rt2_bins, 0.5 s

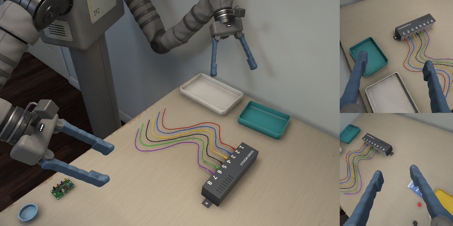R 386 -545 262, 69 27 -67, 35 -94 -3, 61. L 584 -39 210, 38 -56 -73, -85 -52 -5, 124. Camera 625 -815 718, -23 69 -69, 95 32 0

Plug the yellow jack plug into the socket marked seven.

0 192 176 102 146 161 76 234 128 128 128 128 128 128 0
